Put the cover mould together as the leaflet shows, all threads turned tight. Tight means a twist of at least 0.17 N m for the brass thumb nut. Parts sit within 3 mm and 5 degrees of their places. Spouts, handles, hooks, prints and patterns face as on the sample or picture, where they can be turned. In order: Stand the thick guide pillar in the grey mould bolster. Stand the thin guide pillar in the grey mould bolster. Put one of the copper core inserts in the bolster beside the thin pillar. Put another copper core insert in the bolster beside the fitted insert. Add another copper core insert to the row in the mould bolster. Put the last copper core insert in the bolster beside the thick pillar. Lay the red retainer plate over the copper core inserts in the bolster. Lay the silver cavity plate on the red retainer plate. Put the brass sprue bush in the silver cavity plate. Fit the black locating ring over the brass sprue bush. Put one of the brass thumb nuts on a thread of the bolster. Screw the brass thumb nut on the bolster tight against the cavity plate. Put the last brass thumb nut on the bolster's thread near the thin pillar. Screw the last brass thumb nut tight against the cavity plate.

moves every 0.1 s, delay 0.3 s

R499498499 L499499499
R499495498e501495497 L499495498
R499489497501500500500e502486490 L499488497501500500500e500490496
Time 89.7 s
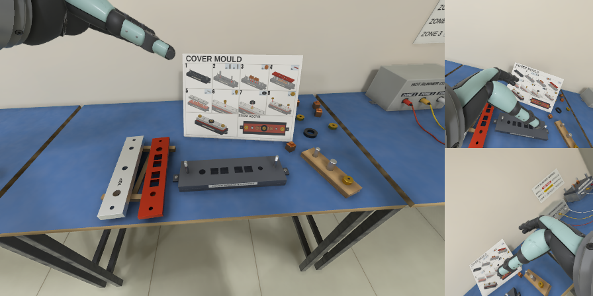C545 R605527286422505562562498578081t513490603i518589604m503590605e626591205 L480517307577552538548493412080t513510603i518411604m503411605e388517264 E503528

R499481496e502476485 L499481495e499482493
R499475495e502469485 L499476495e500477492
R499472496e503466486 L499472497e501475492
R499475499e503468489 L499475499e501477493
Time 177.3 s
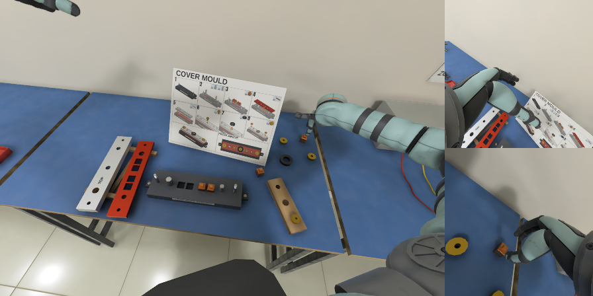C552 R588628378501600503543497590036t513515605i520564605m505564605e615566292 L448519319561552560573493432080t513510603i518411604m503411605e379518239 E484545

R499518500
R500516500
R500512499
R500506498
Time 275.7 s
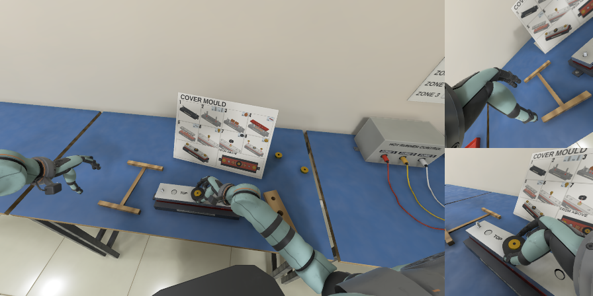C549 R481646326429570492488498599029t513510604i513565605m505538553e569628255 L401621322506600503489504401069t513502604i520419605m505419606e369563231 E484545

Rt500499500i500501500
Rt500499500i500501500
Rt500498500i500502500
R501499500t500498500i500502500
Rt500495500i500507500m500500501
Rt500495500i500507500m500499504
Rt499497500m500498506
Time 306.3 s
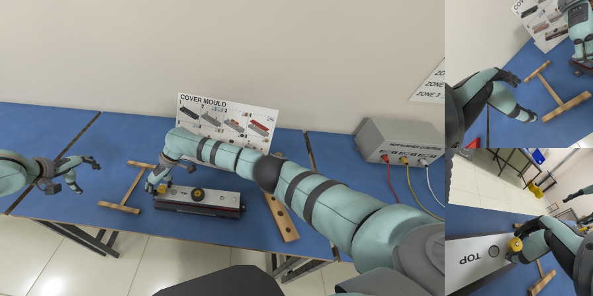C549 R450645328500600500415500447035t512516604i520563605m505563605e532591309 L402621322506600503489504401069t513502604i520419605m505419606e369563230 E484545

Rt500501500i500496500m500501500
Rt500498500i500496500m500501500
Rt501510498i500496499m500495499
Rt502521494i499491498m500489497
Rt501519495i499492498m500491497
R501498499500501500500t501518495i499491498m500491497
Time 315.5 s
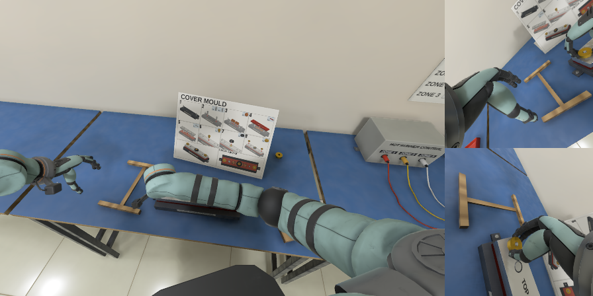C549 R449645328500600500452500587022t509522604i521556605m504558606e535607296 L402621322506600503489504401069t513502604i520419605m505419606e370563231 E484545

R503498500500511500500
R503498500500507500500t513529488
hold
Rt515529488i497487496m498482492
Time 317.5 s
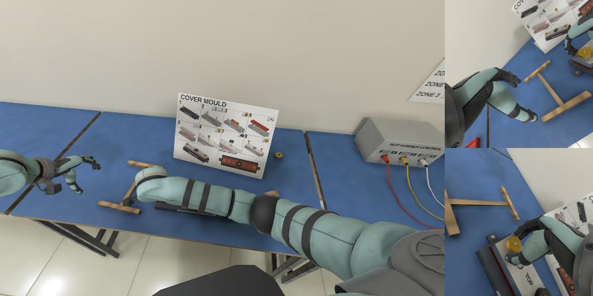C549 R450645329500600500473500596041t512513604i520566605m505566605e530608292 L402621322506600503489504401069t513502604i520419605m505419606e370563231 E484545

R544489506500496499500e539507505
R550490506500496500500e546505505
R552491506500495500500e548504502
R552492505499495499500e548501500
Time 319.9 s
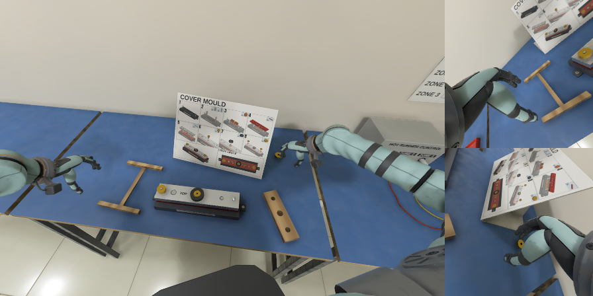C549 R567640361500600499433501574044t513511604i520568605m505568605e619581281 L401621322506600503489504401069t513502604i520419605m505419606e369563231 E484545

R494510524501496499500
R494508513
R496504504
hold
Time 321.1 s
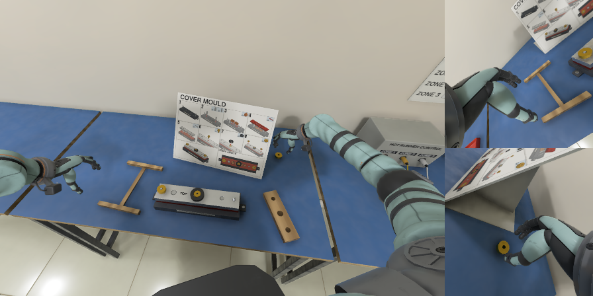C549 R566648382500600500427500568044t513511604i520568605m505568605e600590298 L401621322506600503489504401069t513502604i520419605m505419606e369563230 E484545

R499519500
R499515500
R500509499501499500500
R500503498
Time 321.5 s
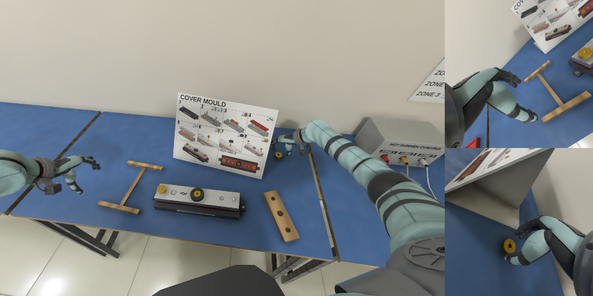C549 R565656382500600500427500568044t513511604i520568605m505568605e597593299 L401621322506600503489504401069t513502604i520419605m505419606e369563230 E484545

R500500498500500500500
hold
Rt500505500i500495500m500495500
hold
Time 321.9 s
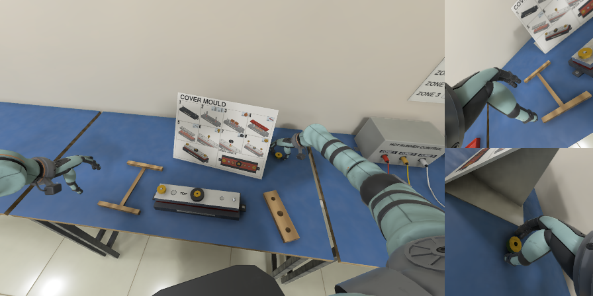C549 R565660382500600501426500568044t513511604i520568605m505568605e594595299 L401621322506600503489504401069t513502604i520419605m505419606e369563230 E484545

Rt500505500i500495500m500495500
Rt500504500i500495500m500495500
Rt500503500i500495500m500495500
Rt500503500i500495500m500495500
Rt500503500i500495500m500495500
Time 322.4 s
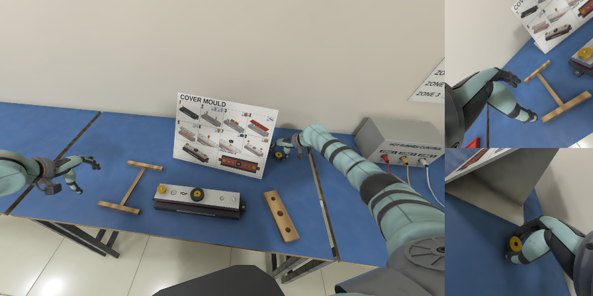C549 R565660382500600500426500568036t513515604i520563605m505563605e594595299 L401621322506600503489504401069t513502604i520419605m505419606e369563230 E484545

Rt500503500i500495500m500495500
Rt500499500i500499500m500499500
Rt500504499i500498499m500499499
Rt500509499i499497499m500498499
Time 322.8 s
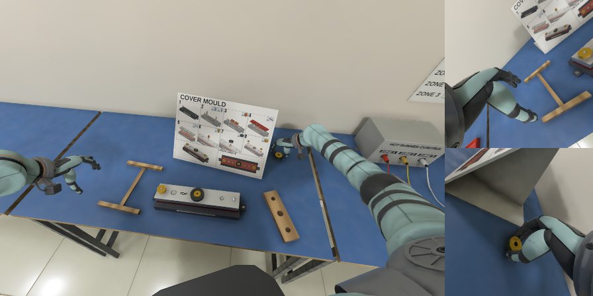C549 R565660382500600500426500568027t513518604i520558606m505558605e594595299 L401621322506600503489504401069t513502604i520419605m505419606e369563230 E484545

Rt501512498i499495499m500496498
R500495499
R500491499t501511498i499493499m500494499
R500486499
R500481499m500494498
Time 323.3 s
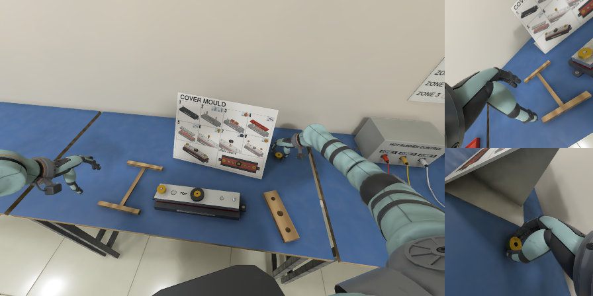C549 R565660382500600500426500568025t513519604i520557605m505556605e594595299 L401621322506600503489504401069t513502604i520419605m505419606e369563230 E484545

R501480499i499494498
R500482499
R500487499
hold
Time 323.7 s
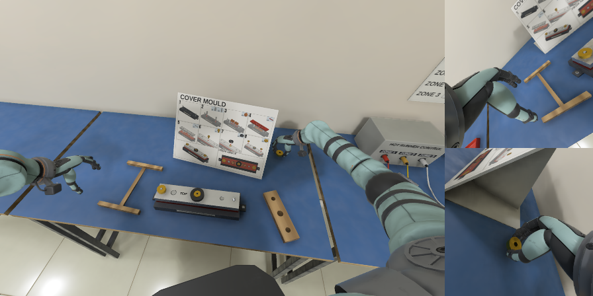C549 R565655382500600500426500568024t513519604i520556606m506556606e596593298 L401621322506600503489504401069t513502604i520419605m505419606e369563230 E484545

hold
hold
hold
hold
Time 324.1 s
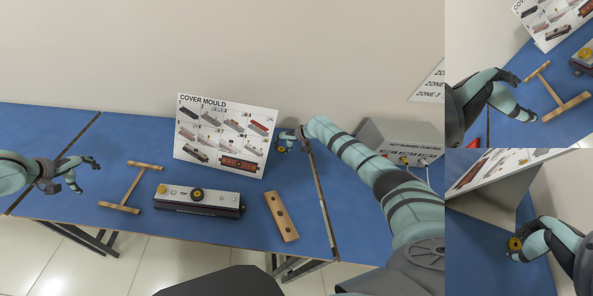C549 R565650382500600500426500568024t513519604i520556605m506555605e599591298 L401621322506600503489504401069t513502604i520419605m505419606e369563230 E484545

R498498499
R497498500
hold
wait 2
R502497493500499500500
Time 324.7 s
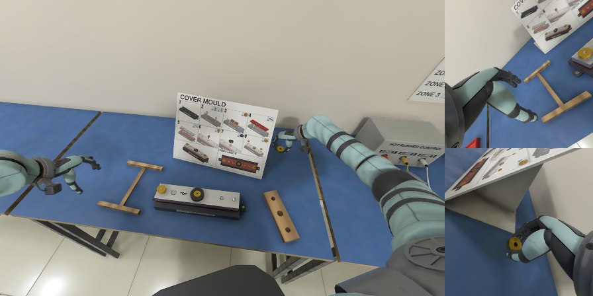C549 R564650382500600500426500568024t513519604i520556605m506555605e598591299 L401621322506600503489504401069t513502604i520419605m505419606e369563230 E484545

R503495486500497500500
R504492476500493500500
R504491467500490500500
R501490459500488500500
R497490454500485500500
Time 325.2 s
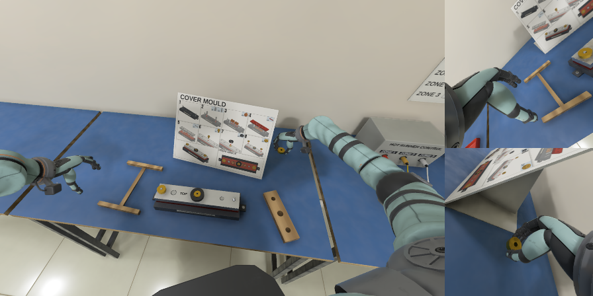C549 R565649380500600500425500566024t513519604i520556605m506555605e601591296 L401621322506600503489504401069t513502604i520419605m505419606e369563230 E484545

R489490453500483501500
R481491455499483501500
R474492460499482500500
R468493464499482500500
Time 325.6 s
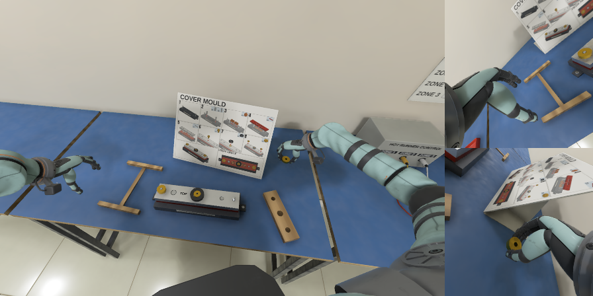C549 R565646363501600501414500551024t513519604i520556605m506555605e612588286 L401621322506600503489504401069t513502604i520419605m505419606e369563231 E484545

R463494468499483501500
R460493471499483501500
R458493474499483500500
R456493477499484500500
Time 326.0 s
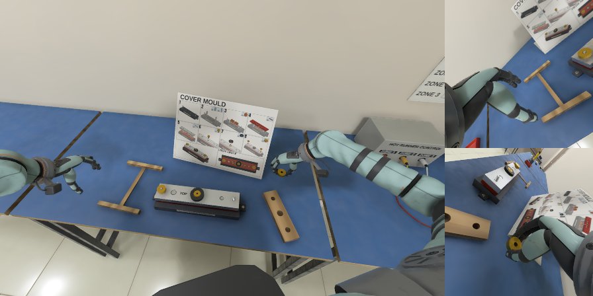C549 R554643345501600501404500527024t513519604i520556605m506555605e616586281 L401621322506600503489504401069t513502604i520419605m505419606e369563231 E484545

R455493479499484500500m499496499
R457493480499485500500
R462493482500487500500
R468495484500489500500
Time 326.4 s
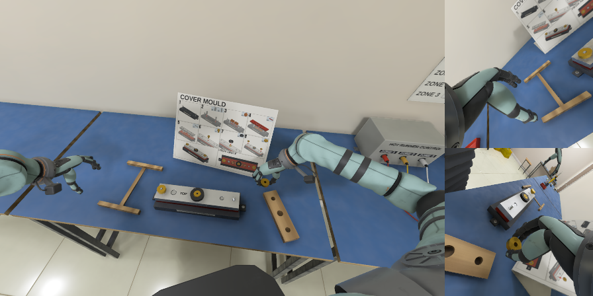C549 R536641333500600500400500502024t513519604i520556605m506555605e612589286 L401621322506600503489504401069t513502604i520419605m505419606e369563231 E484545

R473496486499490501500
R478498488499491501500e482509509
R484502491500494500500
R490504494500496500500
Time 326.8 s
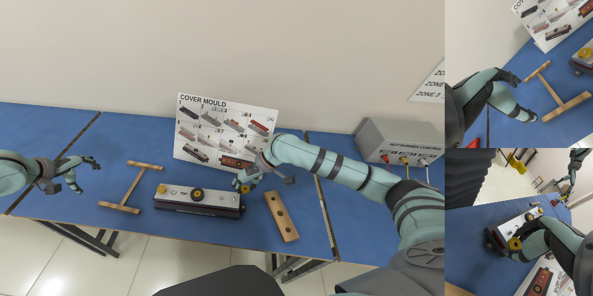C549 R521639326501600500401501483024t513519604i520556605m505556605e602592294 L401621322506600503489504401069t513502604i520419605m505419606e369563231 E484545

R496503496
hold
hold
hold
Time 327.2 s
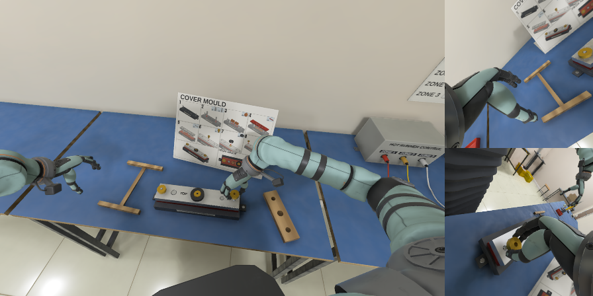C549 R512640322501600499404501472024t513519604i520556605m505556605e596595297 L401621322506600503489504401069t513502604i520419605m505419606e369563231 E484545

Rt500512497
hold
R501499500
hold
hold
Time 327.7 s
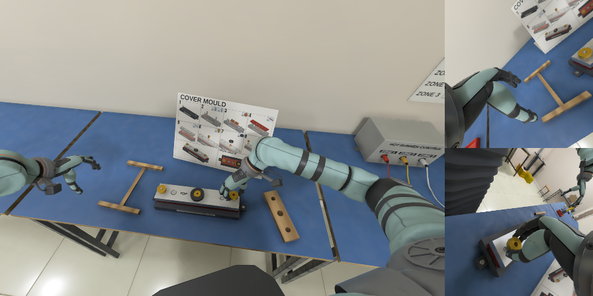C549 R511640321501600499404501471024t513519604i520556605m505556605e596596297 L401621322506600503489504401069t513502604i520419605m505419606e369563231 E484545

hold
R502498499501500501500
R504498498502500502500
hold
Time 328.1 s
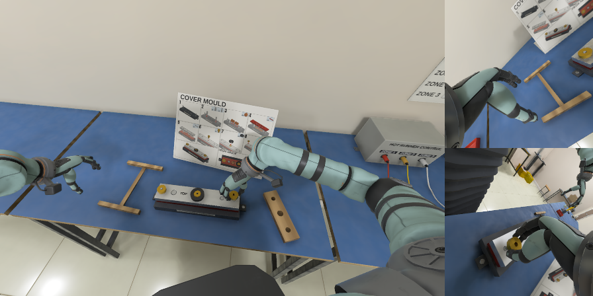C549 R511641321501600499404501471024t513519604i520556605m505556606e596596297 L401621322506600503489504401069t513502604i520419605m505419606e369563231 E484545

R501498499
hold
hold
R500500499501500501500
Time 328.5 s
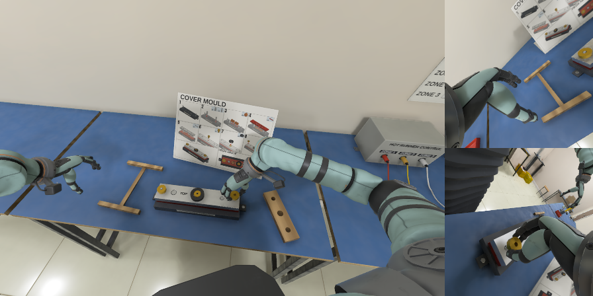C549 R512640321499600501404500471024t513519604i520556605m505556606e597596295 L401621322506600503489504401069t513502604i520419605m505419606e369563231 E484545

R500501499
R500501499
R500502499
R500502499
R500502499
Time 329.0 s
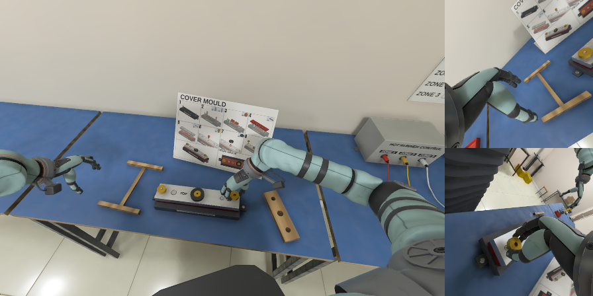C549 R512641321499600502404499471024t513519604i520556605m505556606e598597295 L401621322506600503489504401069t513502604i520419605m505419606e369563231 E484545

hold
hold
hold
R501500499
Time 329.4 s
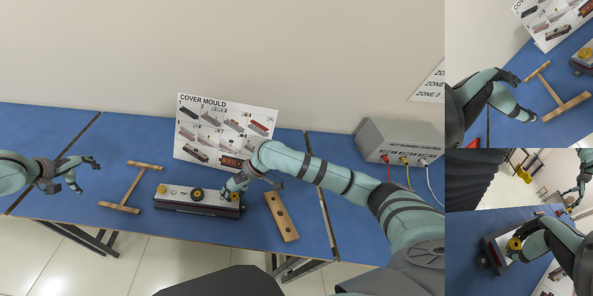C549 R512643321499600502404499471024t513519604i520556605m505556606e597597294 L401621322506600503489504401069t513502604i520419605m505419606e369563231 E484545

R501502499
R501503500
R501502500500503501500
R501501499500521501500
R501499499500540500500e511513475
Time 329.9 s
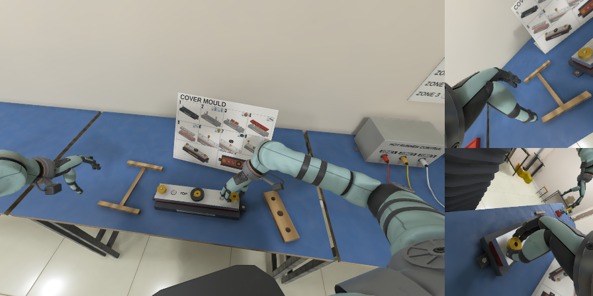C549 R512643321499600502404499471024t513519604i520556605m505556606e597598294 L401621322506600503489504401069t513502604i520419605m505419606e369563231 E484545

R500499499500548501500
R500499499499550501500e498527466
R500499499499550501500
R500499499500550501500t501510498m501494498e473539460
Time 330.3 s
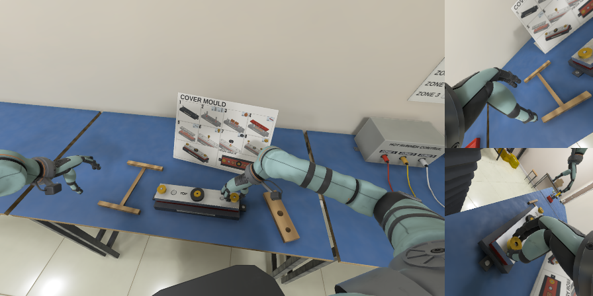C549 R512644321499600502400499502024t512520604i520557605m505556606e600601288 L401621322506600503489504401069t513502604i520419605m505419606e369563231 E484545

R500499499500551501500
R500499499500547501500
R500498499500529500500
Rt502508498i499495499m500495498
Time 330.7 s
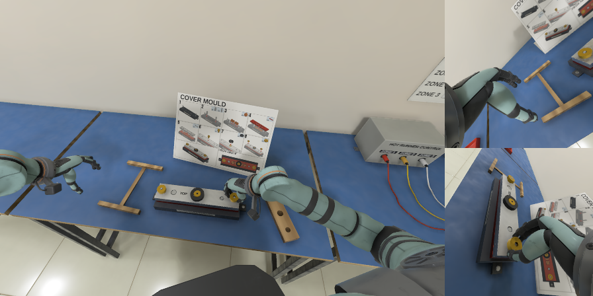C549 R512644321498600501429498570024t511520604i520556605m505557606e594614273 L401621322506600503489504401069t513502604i520419605m505419606e369563231 E484545

R501499499501502500500t501503500i500499500m500498500
Rt501500500i500501500m500501500
Rt501499500i500502500
Rt501498500i500502500m500502500
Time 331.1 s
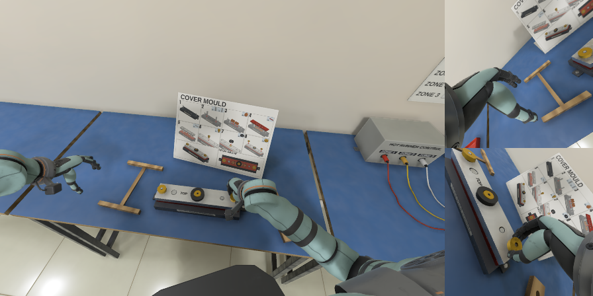C549 R512644322498600501467498594025t510519604i520556605m506557606e582624262 L401621322506600503489504401069t513502604i520419605m505419606e369563231 E484545

Rt500497500i500502500m500502500
Rt501495500i500506500m500506500
Rt501497500m500506499
Rm500504499
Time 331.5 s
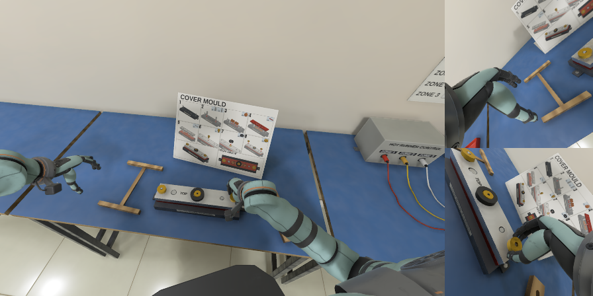C549 R512644322498600502467497594028t511518604i520559606m506559606e582624262 L401621322506600503489504401069t513502604i520419605m505419606e369563231 E484545

Rt501500500
R499499500
R492499505499497499500
R485499510498494498500
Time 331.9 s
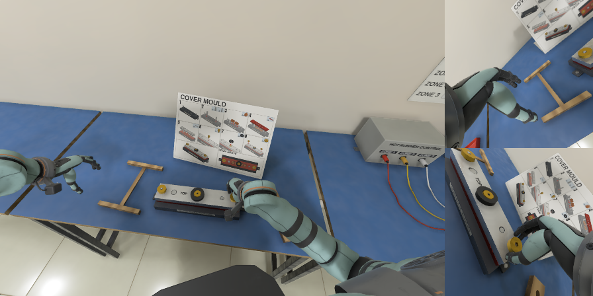C549 R512644322498600502467497594038t511514604i520564606m506565605e582624262 L401621322506600503489504401069t513502604i520419605m505419606e369563231 E484545

R485499513499493499500t501501500
R490499516500493500500t501506500
R499499517500493500500t499509500
R508499516500493500500t496510500
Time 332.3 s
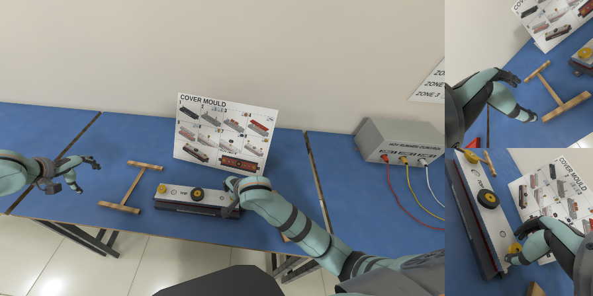C549 R508644324500600501463499593043t512509604i520565606m506565605e578624266 L401621323506600503489504401069t513502604i520419605m505419606e369563231 E484545

R516499509501493500500t493508500
R520499500501493500500t491503500
R517500490500493500500t492497500
R511500483500493500500t494493500
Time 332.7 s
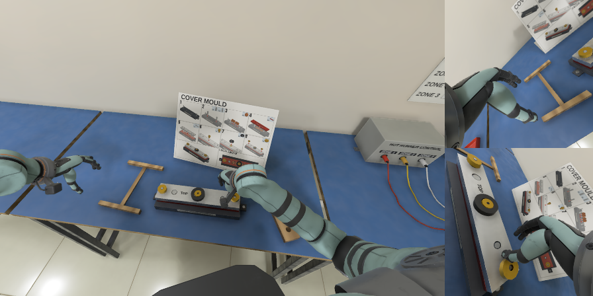C549 R507644331500600500453500589036t519516604i520565606m506565605e580621274 L402621323506600503489504401069t513502604i520419605m505419606e370563231 E484545

R503499481500493500500t498489501
R495499481500493500500t501489501
R487500486500493500500t505491501
R481500493500493501500t508495501
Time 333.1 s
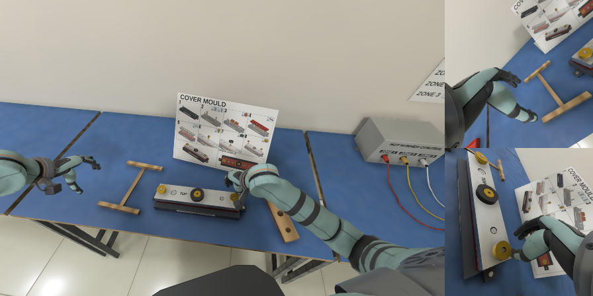C549 R512644328500600501445500583029t508523603i520565606m506565605e587619271 L401621322506600503489504401069t513502604i520419605m505419606e369563230 E484545

R482499502500493501500t509500501
R486499510500493500500t508506500
R493499515500493500500t504510500
R501499517500493501500t499513500
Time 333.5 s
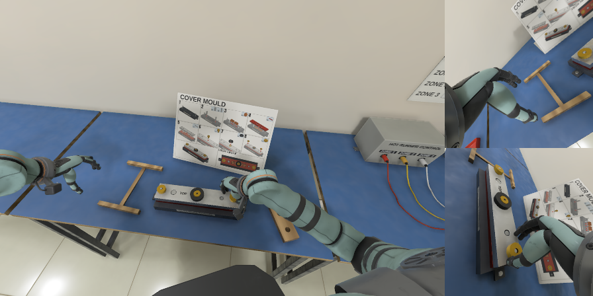C549 R508645323500600501436500577046t507506604i520565606m506565605e586619272 L401621323506600503489504401069t513502604i520419605m505419606e369563231 E484545

R511499513500493501500t495512500
R518499507500493500500t493507500
R520500497500492500500t491500500
R518501488501492500500t489493501
